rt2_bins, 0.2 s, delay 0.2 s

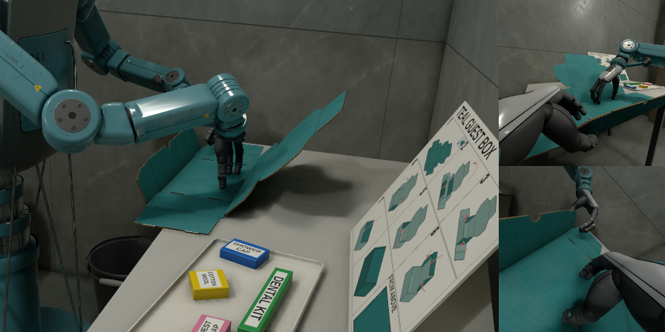R 532 23 17, 1 0 -100, 4 100 0, 70, tips 14 6 124, 21 88 125, 4 94 125. L 423 191 36, 6 -76 -65, -95 15 -26, 41, tips 15 -19 124, 21 -75 125, 4 -75 125. Camera 746 -1101 456, -14 93 -34, 98 17 7

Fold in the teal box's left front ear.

0 128 128 128 128 128 128 64 128 128 128 128 128 128 128 128 128 147 117 134 142 140 124 145 128 128 128 128 128 128 128 128 128
